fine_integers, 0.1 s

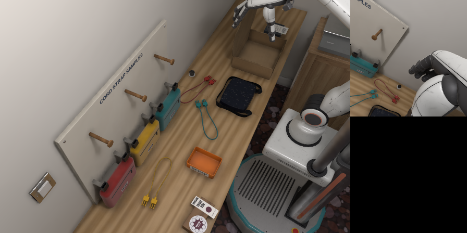R 425 27 596, 0 0 -100, 100 0 0, 136, tips 21 -15 175, 30 148 177, 6 149 178, -18 150 173, -40 147 146. Camera 114 1022 1368, 34 -48 -81, -82 -57 0
42454,2688,59595,22218,22206,-7,13630,2120,-1548,17527,2995,14843,17699,561,14914,17796,-1781,14968,17270,-3990,14700,14588

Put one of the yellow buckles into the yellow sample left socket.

42455,2756,59571,22218,22206,-7,13630,2120,-1548,17527,2895,14843,17699,561,14714,17796,-1781,14968,17270,-3990,14700,14588
